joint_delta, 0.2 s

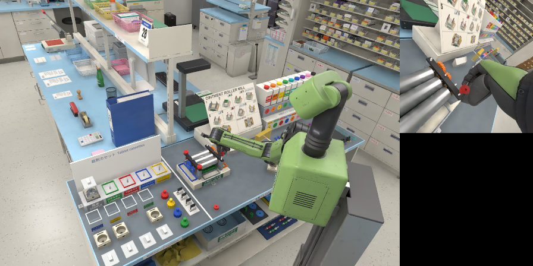R joints 10 38 83 -101 97, 411 -525 166, 0 -1 -100, -29 -96 1, 21, tips 15 29 124, 24 65 125, 6 64 125, -10 43 56. Torso joints 927. Base. Camera 185 725 1209, 23 -78 -58, -95 -31 5

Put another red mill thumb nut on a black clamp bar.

R499497491511504485t501507498i499494499m500498499r500500500 B500500500
